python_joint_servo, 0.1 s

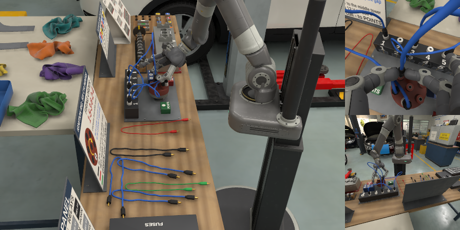R joints -2 26 -47 134 71 71 -74, 521 -146 146, 63 36 -69, 51 -86 2, 9, tips 0 -18 158, 30 95 176, 0 14 161, -30 94 177. Torso joints 812. Base. Camera 198 1501 1171, 11 -79 -60, -99 -17 3
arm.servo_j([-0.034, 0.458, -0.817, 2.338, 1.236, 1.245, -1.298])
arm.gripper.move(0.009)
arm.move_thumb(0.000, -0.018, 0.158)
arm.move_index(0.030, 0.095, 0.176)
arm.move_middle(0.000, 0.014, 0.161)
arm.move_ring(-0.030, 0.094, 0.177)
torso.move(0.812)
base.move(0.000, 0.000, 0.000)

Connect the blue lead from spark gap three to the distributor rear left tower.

arm.servo_j([0.000, 0.489, -0.799, 2.327, 1.219, 1.288, -1.308])
arm.gripper.move(0.000)
arm.move_thumb(0.000, -0.002, 0.149)
arm.move_index(0.030, 0.094, 0.176)
arm.move_middle(0.000, -0.012, 0.143)
